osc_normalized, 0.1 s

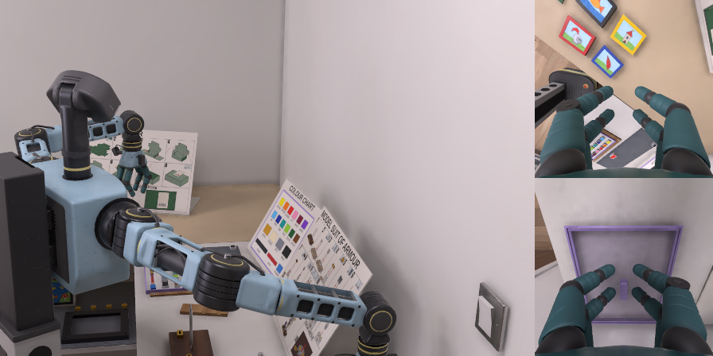R 341 -676 32, 0 0 -100, 47 88 0, 22, tips 19 -19 131, 19 20 131, -19 19 131, -19 -20 131. L 444 455 166, 0 0 -100, 98 21 0, 27, tips 19 22 131, 19 -22 131, -19 -21 131, -19 21 131. Base. Camera -627 -1516 931, 60 73 -31, 78 -63 2

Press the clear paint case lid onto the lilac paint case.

[0.000, 0.000, 0.000, 0.000, 0.000, 0.000, 0.61, 0.000, 0.000, 0.000, 0.000, 0.000, 0.000, 0.000, 0.000, 0.000, 0.000, 0.000, 0.000, 0.000, 0.000, 0.000, 0.000, 0.000, 0.000, 0.51, 0.000, 0.000, 0.000, 0.000, 0.000, 0.000, 0.000, 0.000, 0.000, 0.000, 0.000, 0.000, 0.000, 0.000, 0.000]
